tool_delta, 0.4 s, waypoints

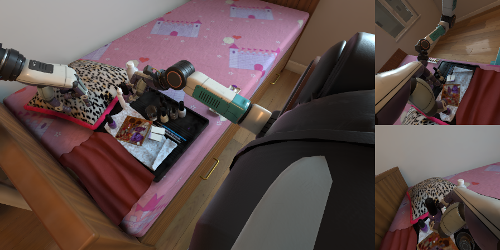R -209 444 455, -70 63 -32, -42 0 91, 6, tips 15 29 122, 17 67 123, 7 33 70, -8 29 64, -17 31 56. L -291 351 321, 3 100 3, -93 3 -37, 20, tips 15 -20 122, 15 -72 123, 6 -36 86, -8 -31 78, -18 -32 70. Camera 615, 0 81 59, 100 0 0

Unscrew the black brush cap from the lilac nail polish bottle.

R553436548500500500494t504522492i502477494m500500500r500500499l501500501 L516503486498501525491t501496499i500503500m501500500r499500500l500500500
